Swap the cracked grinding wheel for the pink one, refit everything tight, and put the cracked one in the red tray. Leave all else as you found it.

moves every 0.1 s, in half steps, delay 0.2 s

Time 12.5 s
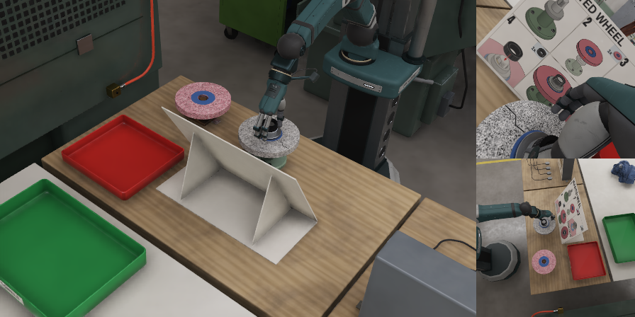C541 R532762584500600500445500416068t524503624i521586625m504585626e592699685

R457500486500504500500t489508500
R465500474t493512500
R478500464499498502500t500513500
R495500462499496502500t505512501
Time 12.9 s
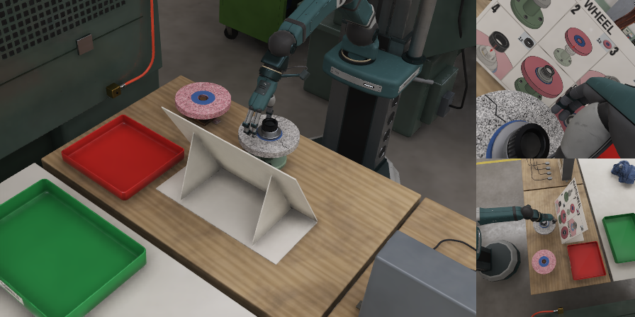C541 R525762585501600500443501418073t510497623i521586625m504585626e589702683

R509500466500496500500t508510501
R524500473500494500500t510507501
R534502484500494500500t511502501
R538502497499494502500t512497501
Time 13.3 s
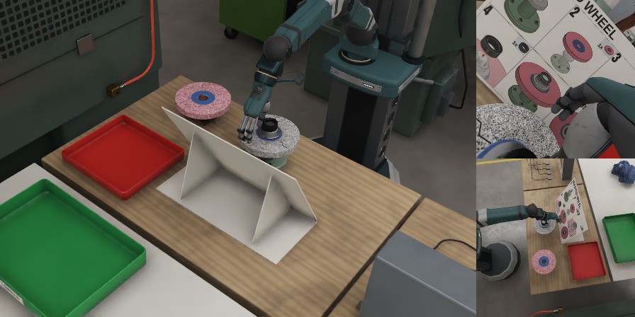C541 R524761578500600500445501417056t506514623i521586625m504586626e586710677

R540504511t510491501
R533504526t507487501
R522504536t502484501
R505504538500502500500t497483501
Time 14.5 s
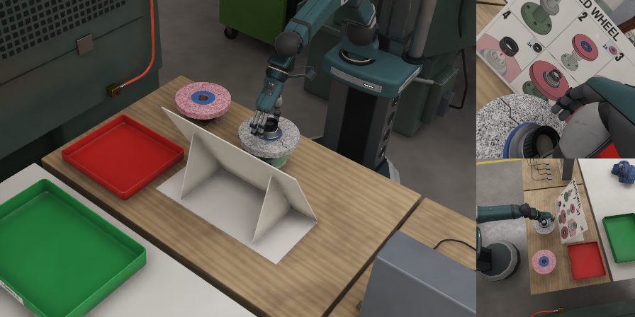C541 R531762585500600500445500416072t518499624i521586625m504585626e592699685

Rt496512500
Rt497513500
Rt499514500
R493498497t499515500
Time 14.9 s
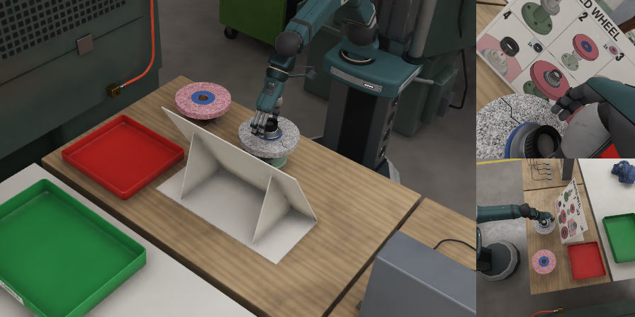C541 R532762586500600500445500416070t512501624i521586625m504585626e592699685

R480498496500502500500t500517499
R467498494500504500500t500518499
R460498486t501520499
R462498474499502502500t505521499
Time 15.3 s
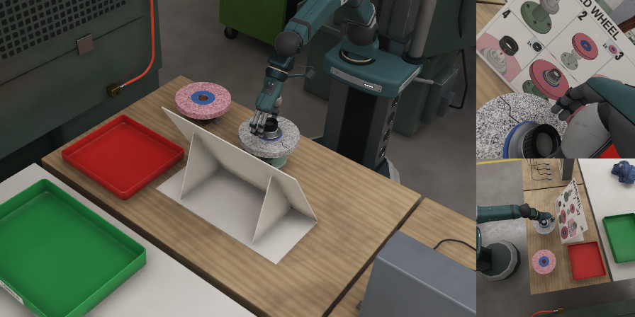C541 R530762586500600500444501417070t512501624i521586625m504585626e591700685

R472498465t510519500
R488498464500500500500t513513500
R501500467500496500500t509501501
R514500473t506495501
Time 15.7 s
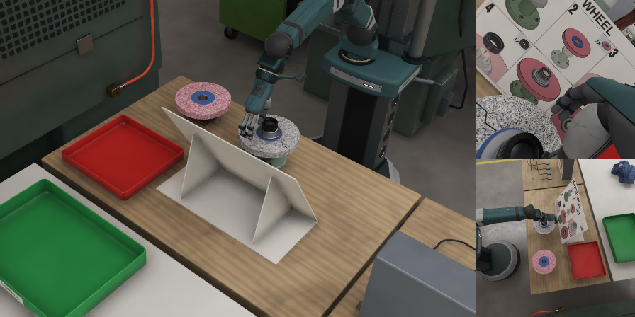C541 R523761582500600500443500418052t509518623i521586625m504585626e587706681

R528500481500494500500t500489502
R539498490500494500500t498489501
R540500504500494500500t497488501
R538500520t498487500
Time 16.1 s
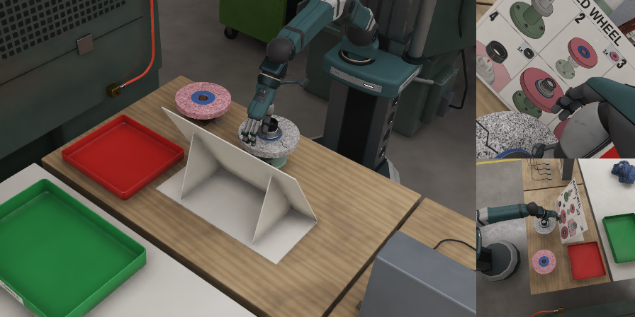C541 R526761576500600500446500416052t518518624i521586625m504585626e587710677

R525502533t497485500
R513502538500502500500t494484499
R494502539500504500500t491486499
R482500532500504500500t491492499
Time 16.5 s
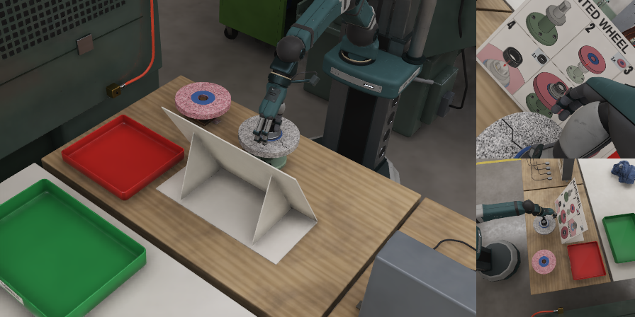C541 R533761578500600500448500415057t521514625i521586625m504585626e591703681

R470500522500506500500t490498499
R462498508t491503499
R459500493500504500500t493507500
R462500480t496511500
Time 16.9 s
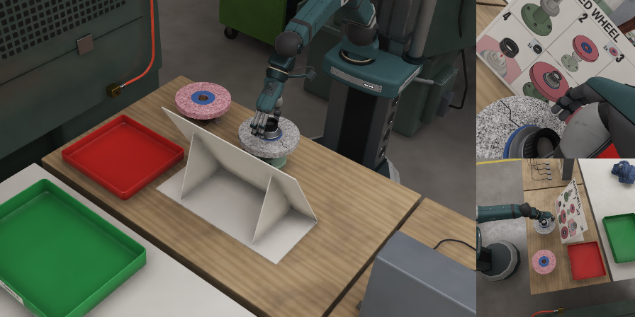C541 R530761585500600500445500417074t516497624i521586625m504585626e591700685

R471498469t502513501
R485500465500498500500t507512501
R503500464500496500500t511510501
R518500468500496500500t513508501
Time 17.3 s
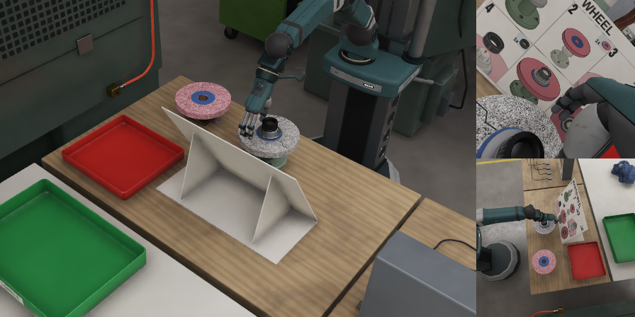C541 R523761582500600500443500418068t503502623i521586625m504585626e587705681

R532502479500494500500t514503501
R536502493t513498501
R538502510500496500500t510493501
R534502522t506490501
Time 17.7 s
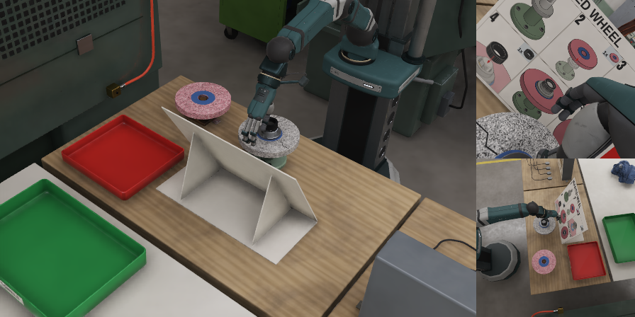C541 R526761576500600501446501416053t512518623i521586625m504585626e587710676

R525500530t501489501
R514500534t497490501
R495500535500504500500t495492500
R479500532500506500500t494494500
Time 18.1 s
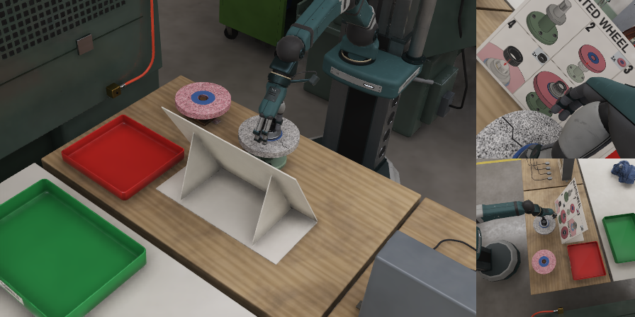C541 R534761580500600500448500415060t524510625i521586625m504585626e592702682

R466500524500506500500t492497499
R458498510500506500500t491502500
R458498494t490508500
R458498479499502502500t489513500
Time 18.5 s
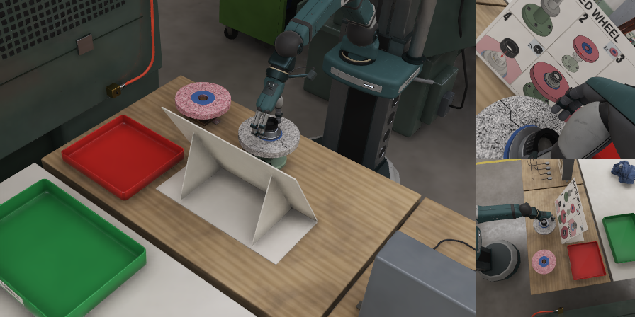C541 R530761586500600500444500417074t524497624i521586625m504585626e590701685

R470500463t493517500
R487500459t502516500
R506502464500498500500t507511501
R518500471500496500500t509505501
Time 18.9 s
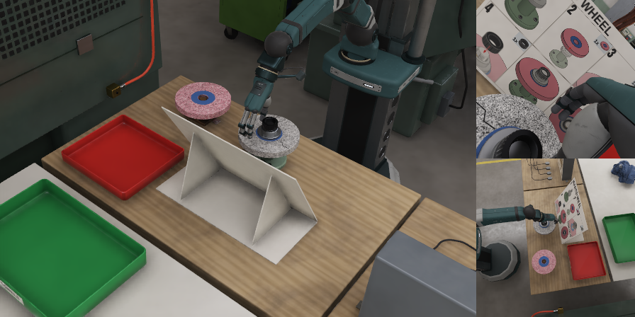C541 R523761582500600500443500418066t506504623i521586625m504585626e587705681

R529502480500494500500t508500501
R535502492500494500500t507496501
R538500507t505494501
R535500520500498500500t503491500
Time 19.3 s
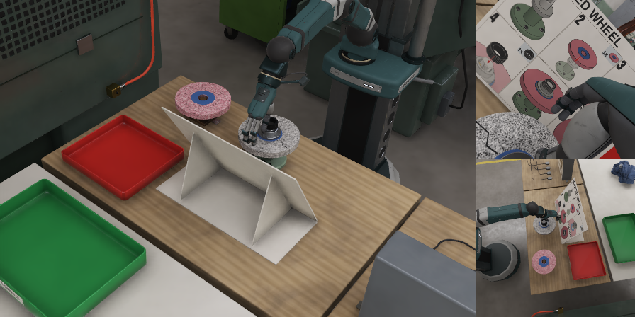C541 R528761575500600500447500415053t514518624i521586625m504585626e588709677

R526502531t500490500
R512502536t496490500
R492500535500504500500t494492500
R485500534t492495500
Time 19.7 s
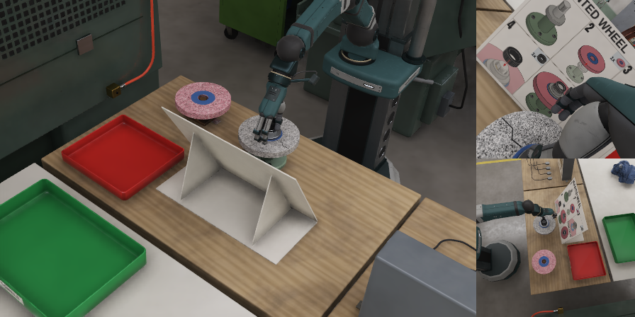C541 R534761579500600500448500415058t522512624i521586625m504585626e591703681

R498498534500502500500t491500500
R514496534t491505500
R516498521t497505500
R508500509500500500500t501504500
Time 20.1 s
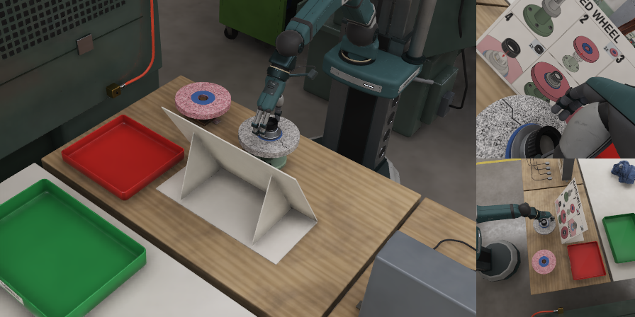C541 R532761586500600500446500416069t516502624i521586625m504585626e593698686

Rt503503500
hold
hold
hold
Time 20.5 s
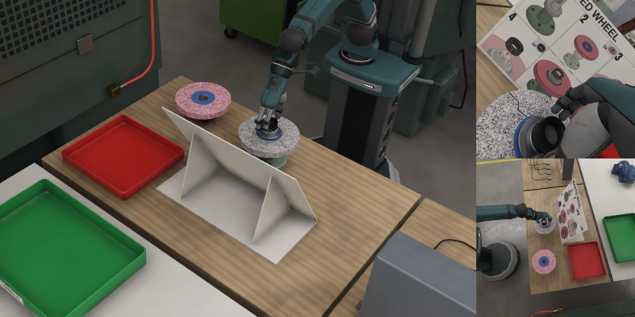C541 R534761589500600500446500416063t514507624i521586625m504585626e595695689

R500500497
hold
hold
hold
R502498501t500508500i500492500m501493500
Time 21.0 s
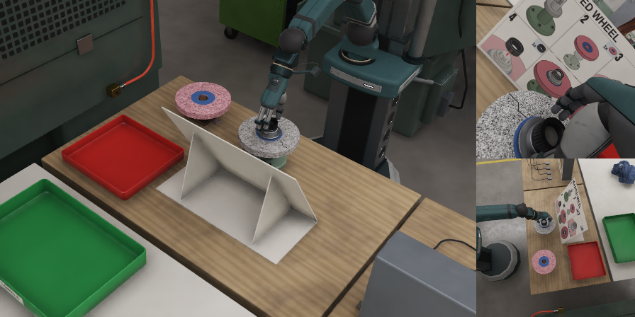C541 R534761589500600500446500416063t515508624i521586625m504585626e594696689

R500498503t500513500i500488500m501488500
Rt500512500i500488500m500488500
Rt500511500i500488500m500488499
Rt500497500i500495500m500499499
Rt500503499i500499499m500498499
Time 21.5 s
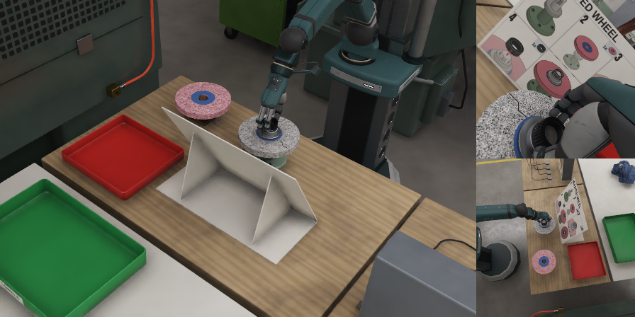C541 R535760589500600500446500416041t515518624i521574625m504575626e595695689

Rt501512498i500495499m500497499
Rt501520496i499491497m500494498
Rt501519496i499489497m500493498
Rt501519496i499487497m500491498
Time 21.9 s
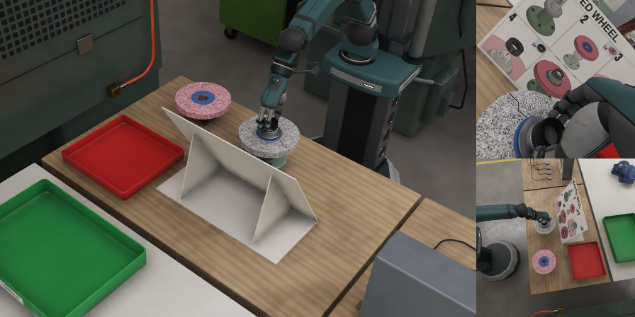C541 R535760589500600500446500416040t515518624i521572625m504574625e595696689

R500492500t500513498i500492499m500493499
R500484500
R500476500
R500472500m501494498
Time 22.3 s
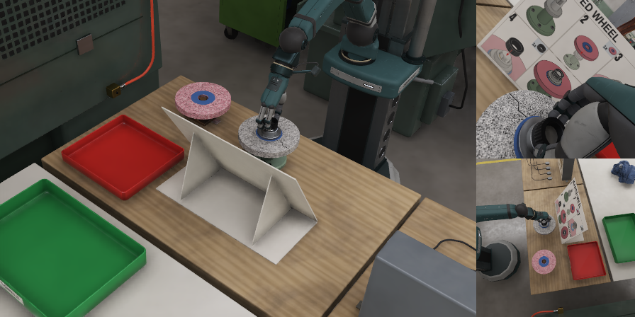C541 R535760589500600500446500416039t516519624i521572625m503574626e595695689

R508470496500498500500
R521468486500496500500t500515497i499492498
R545474472500490500500t500517497i499490498m500493498
R571490457500486500500t501519496i499489498m500492498
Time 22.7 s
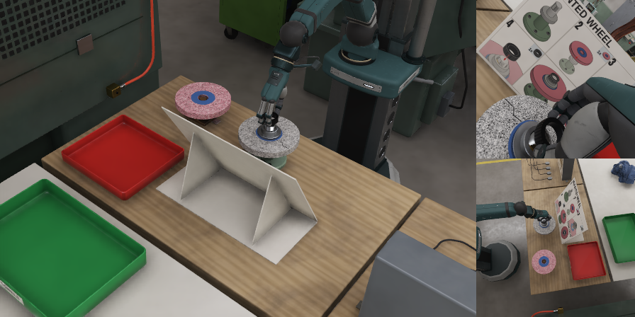C541 R535755589500600500446500416039t515519624i521571625m504573626e595695689

R590502446500482500500t501520496
R596506441500482500500
R596506441500482500500i500489497
R596506441500482500500
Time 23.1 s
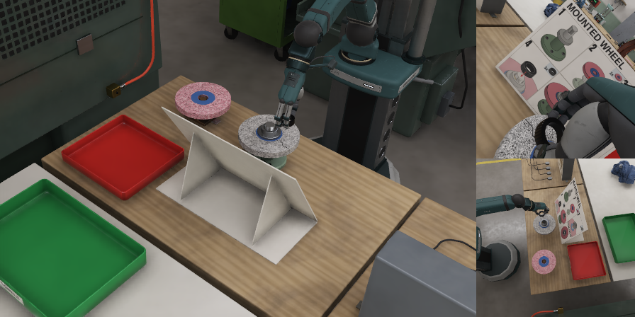C541 R548752581500600500454500411038t515519624i521571625m504573626e599695687

R599508441500482500500
R599512441500482500500
R594528445500484500500
R580550452498486499500
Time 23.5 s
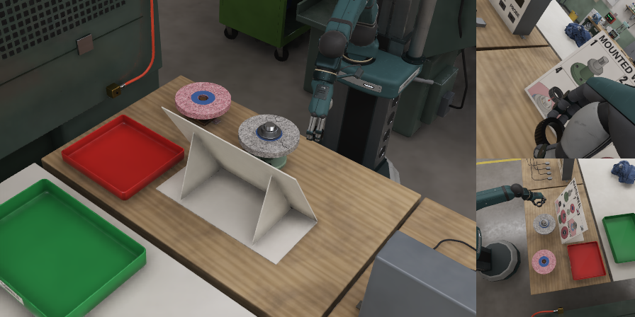C541 R567754569500600500466500406038t515519624i522571625m504573626e604698681

R561574462498490499500
R538596479500494500500
R518604491
R507600498
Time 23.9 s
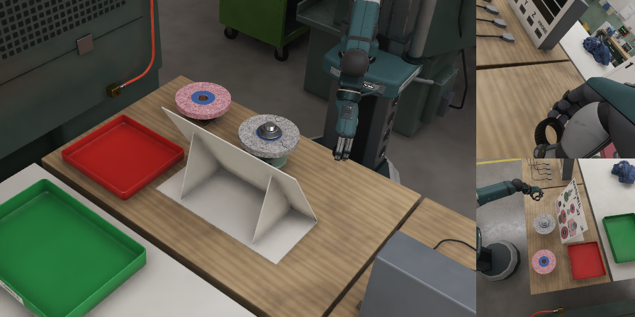C541 R584763559500600500476500403038t515519624i522571625m504573626e608703674

R503586500
R502566501
R502546501
R500534500
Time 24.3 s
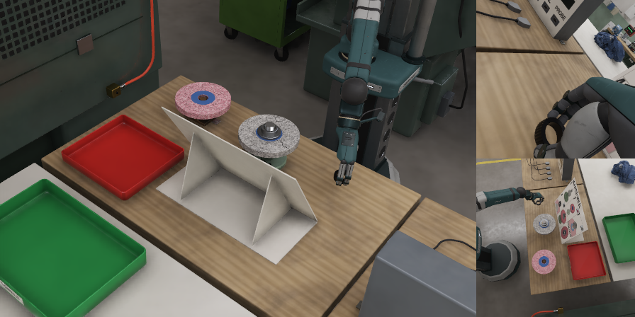C541 R586786558500600501477501403038t515519624i522571625m504573626e608708669

R499524502t501510498i499494499m501496499
R499512502t500501500i500499500m500499500
Rt500498500i500502500m500502500
Rt500496500i500504500m500504500
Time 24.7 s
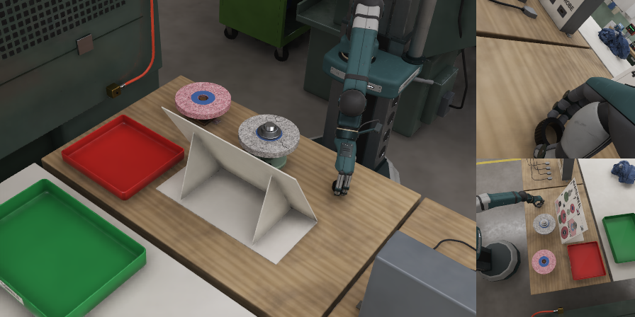C541 R586792558500600500477500403039t515518624i521571625m504574626e608710668

Rt500491500i500511500m500510500
Ri500510500
Rt500496500m500505500
hold
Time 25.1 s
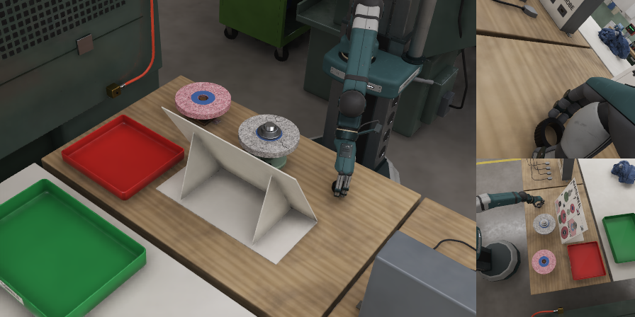C541 R586792558500600500477500403049t515514624i522577625m504579626e608710668

Rt500501500
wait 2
R500480500
R500458500
R500432500
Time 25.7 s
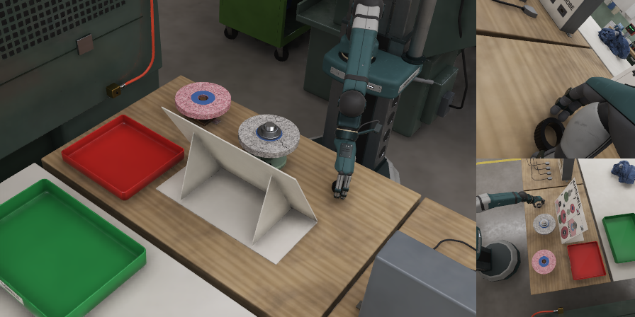C541 R586792558500600500477500403058t515510624i522583625m504584626e608710668

R500418500500500500500
R497402500
R493398505
R480400512500504500500
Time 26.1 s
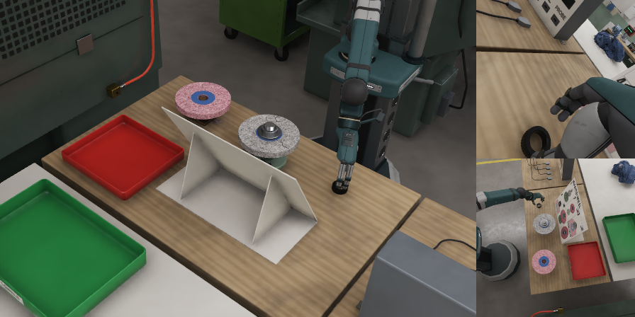C541 R586780558500600500477500403058t515510624i522583625m504584626e608706671

R463410524500506500500
R440432536500510500500
R422456545500514500500
R413480551500516500500
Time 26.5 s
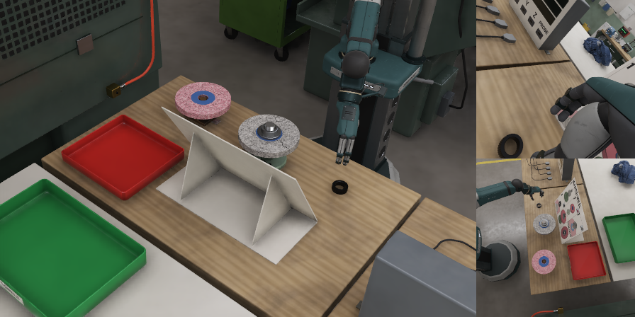C541 R582760561500600500475500403058t515510624i522583625m504584626e608702675

R409494555500518500500
R407502558500518500500
R405502557500518500500
R405502557502518501500
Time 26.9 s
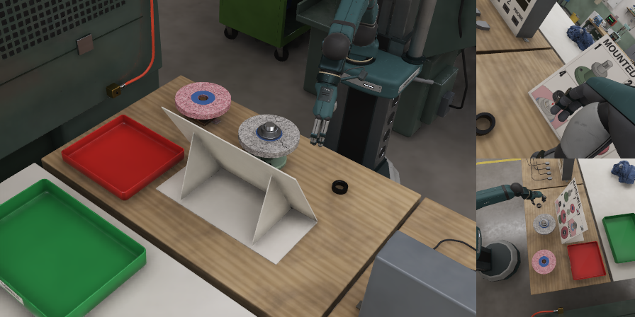C541 R563754572500600499463499407058t515510624i522583625m504584626e602697683

R405504557502518501500
R409506555502516501500
R417512551500516500500
R444530534500512500500
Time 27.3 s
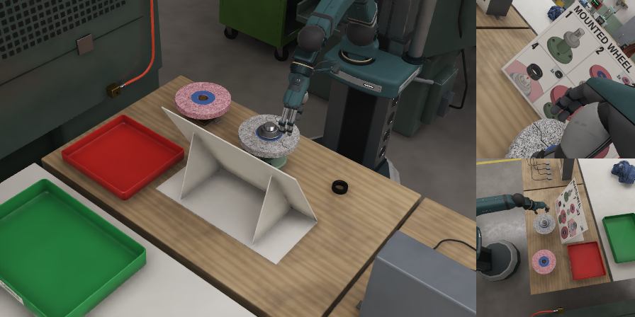C541 R544755583500600500451500413058t515510624i522583625m504584626e597695688

R473544517
R491544505
R496536502
R499520502
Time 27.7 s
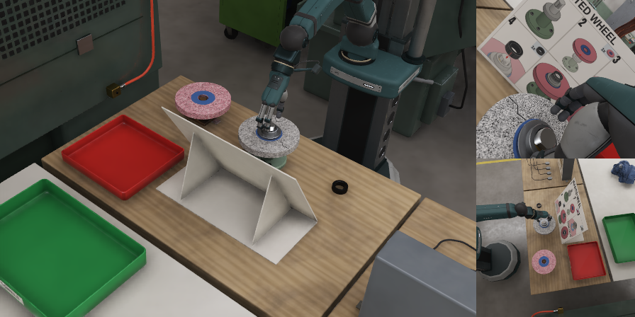C541 R535761589500600500446500416058t515510624i522583625m504584626e594696689

hold
hold
Rt500506500i500494500m500494499
Rt500512500i500488500m500487499
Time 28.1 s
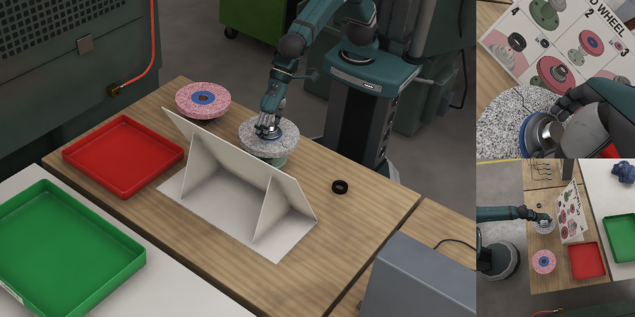C541 R534765589500600500446500416058t515510624i522583625m504584626e594696688

Rt500512500i500488500m500488500
Rt500503500
Rt501505499i499499499m500500499
Rt501514497i499495498m501498498
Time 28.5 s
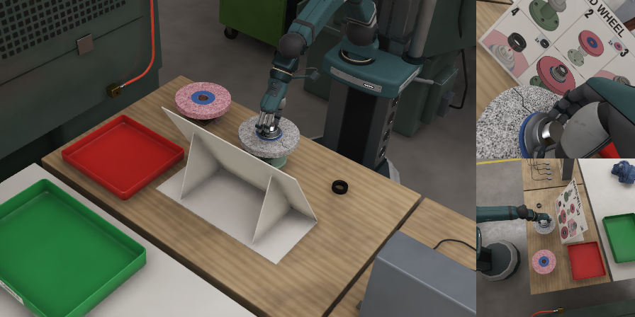C541 R534765589500600500446500416042t515516625i522573626m504574626e594696688

Rt501520496i499492498m501497498
Rm500495498
Rt501520496i500488498m500492498
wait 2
R500490500
R500478500
R500466500
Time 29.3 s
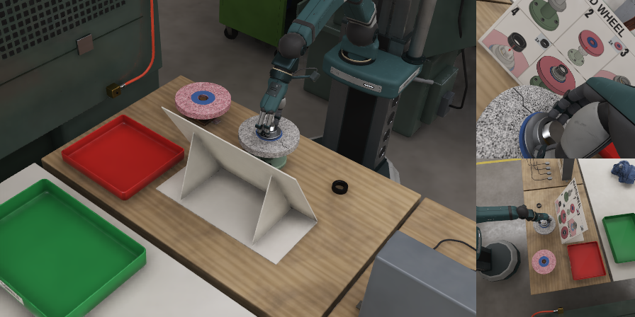C541 R534765589500600500446500416041t515518624i522573625m504575625e594696688

R500460500
R500456500
R501454498
R509456492500498500500
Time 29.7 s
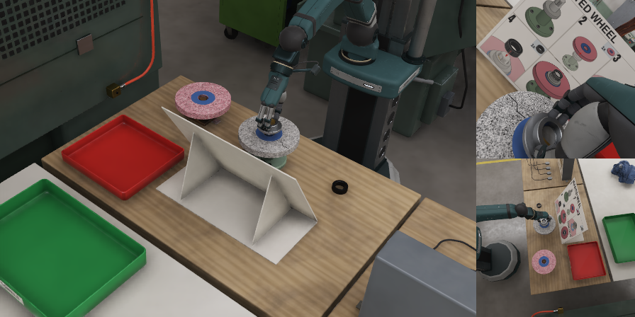C541 R534758589500600500446500416041t515518624i522573625m504575625e595695689

R521460484500494500500
R543476466500490500500
R564494446500486500500
R576508435500484500500
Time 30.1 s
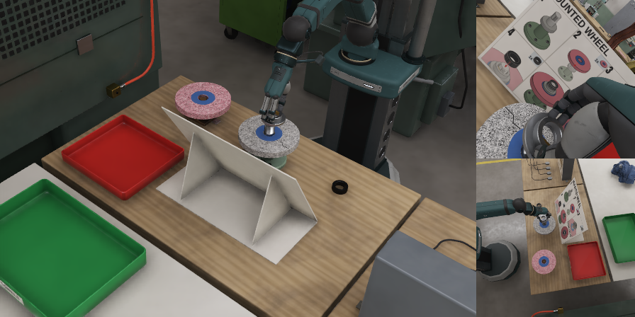C541 R539750585500600500449500414041t515518624i522573625m504575625e596695688

R578510432500484500500
R578518435500484500500
R576530438500484500500
R563554451500488500500
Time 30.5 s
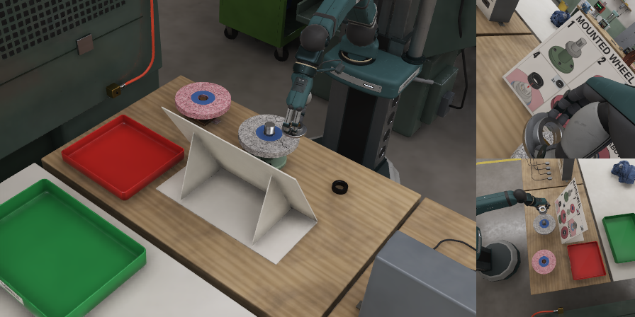C541 R555752572500600500459500409041t515518624i522573625m504575625e599700681

R549574462498492499500
R528592479498496499500
R513598490
R504592498
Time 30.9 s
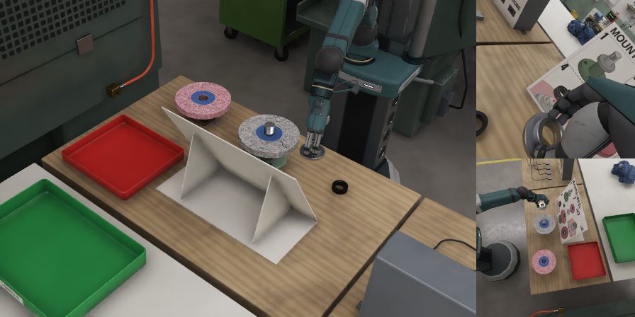C541 R564764564500600500465500406040t515518624i522573625m504575625e601703676

R503580500
R502562501
R499546502
R499532502
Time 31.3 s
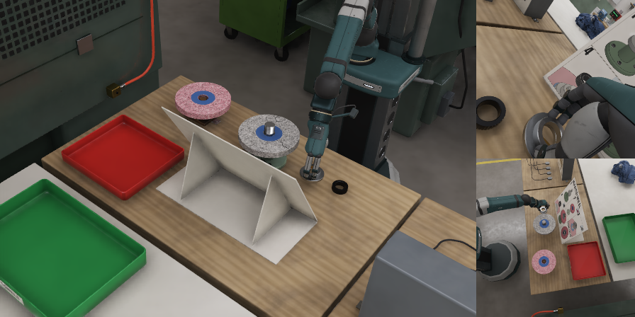C541 R565785563500600500465500406040t515518624i522573625m504575625e601708672

R500526500t501515498i499491499m500494499
R502516501t500505500i500497500m500498500
Rt500499500i500501500m500501500
R499500502t500497500i500503500m500503500
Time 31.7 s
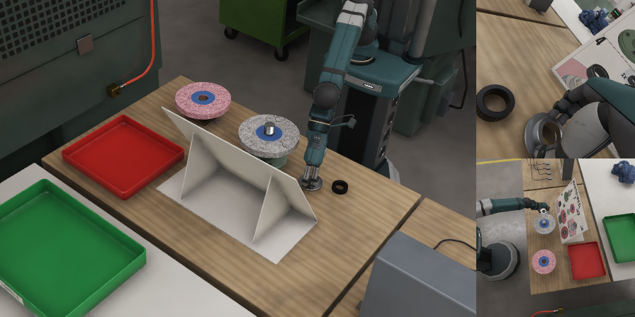C541 R565790563500600500465500406041t515518624i522573625m504575625e600709671

Rt500495500i500505500m500505500
Rt500492500i500509500m500508500
Rt500494500i500507500m500505500
Rt500498500
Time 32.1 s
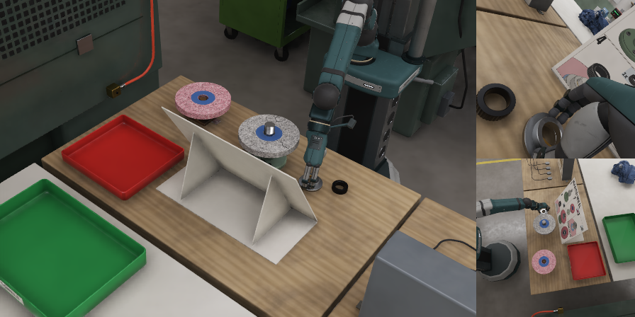C541 R565790563500600500465500406050t515514625i522578625m504579625e600709670

hold
Ri499500500
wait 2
R500480500
R500460500498502499500
R497440503493518489500
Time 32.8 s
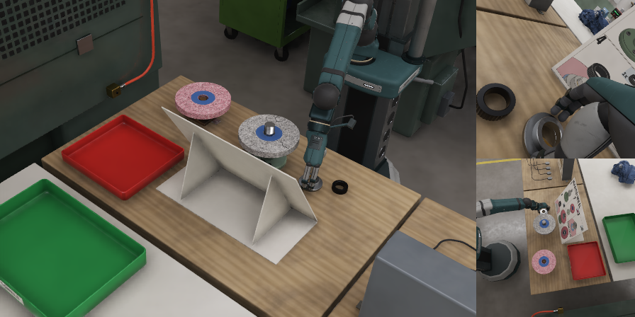C541 R565790563500600500465500406058t515510625i521583625m504583625e600709670

R496430505485536477500
R495426506478548470500
R495432509475554464500
R497440516475556461500
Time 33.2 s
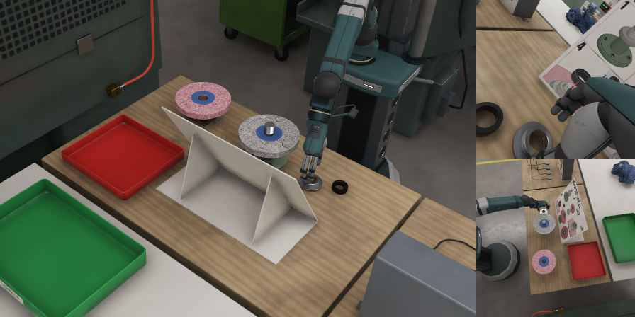C541 R565779563508600494454498411058t515510625i521583625m504583625e601705674

R500450526473554460500t500505500i500495500m500495500
R501460540473554460500
R503472551471554459500i500495500m500495500
R507482562471552459500t500504500i500496500m500496500
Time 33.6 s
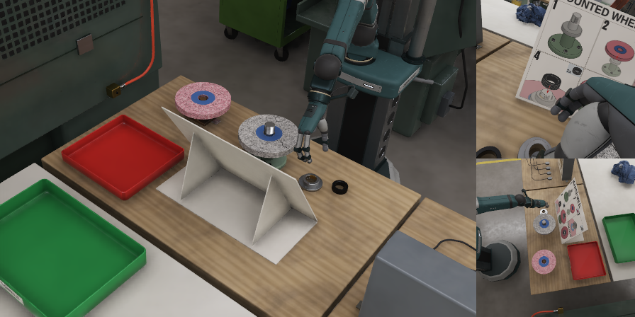C541 R566766566527591469423501436056t515511625i521582625m504582625e603697682

R510492570471552459500t500500499i500499500m500499500
R512498574471550456500t500505499i500496499m500498499
R511500576470550455500t500502500i500499500m500499500
R508502573470548455500t501506500i500496500m500498500
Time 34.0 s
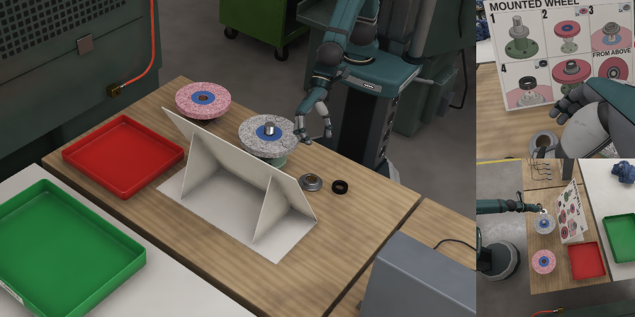C541 R567761577534573440407517467045t515516624i521577625m504576625e607688696

R503508569470546455500t500499500i500501500m500501500
R497512564470546455500t500499500m501500500
R492516561468546454500
R486518556467546455500
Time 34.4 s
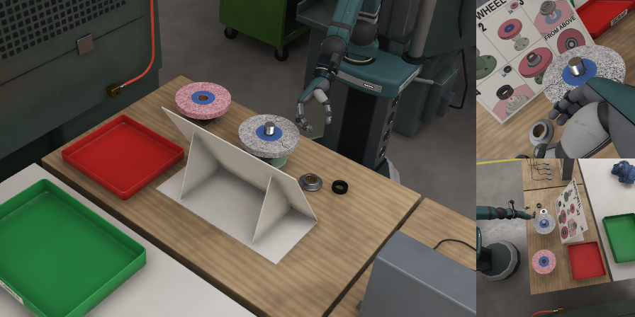C541 R568761593526542413411546496041t515519624i521574625m504576625e613681710

R481522552465544454500
R474526548465544454500m499500500
R469530545465544454500
R463532539465544454500
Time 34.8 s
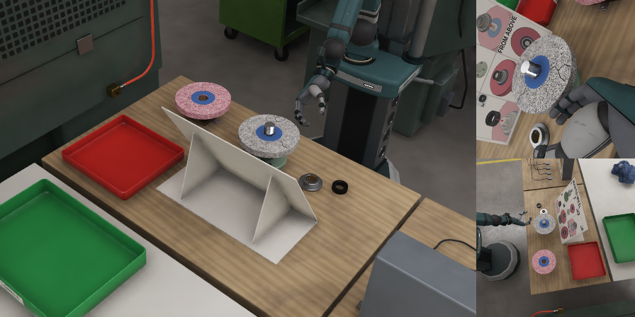C541 R564764604505514401432573507042t515518624i521576625m505575625e613680714

R460532537465542454500
R460532534466540457500
R462530531467536461500
R471522523475526470500
